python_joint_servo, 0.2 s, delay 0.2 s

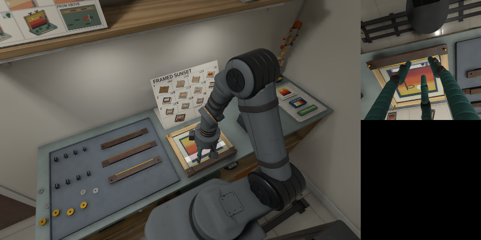R joints 94 -100 32 134 -4 16 -29, 321 -131 85, 0 0 -100, -52 86 0, 57. Torso joints 756. Base. Head -26 50. Camera 10 136 825, 58 -28 -77, -43 -90 0
arm.servo_j([1.643, -1.738, 0.558, 2.341, -0.076, 0.276, -0.513])
arm.gripper.move(0.057)
torso.move(0.756)
base.move(0.000, 0.000, 0.000)
head.move(-0.447, 0.879)

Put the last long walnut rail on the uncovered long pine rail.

arm.servo_j([1.405, -1.768, 0.615, 2.174, -0.099, 0.404, -0.288])
head.move(-0.445, 0.879)
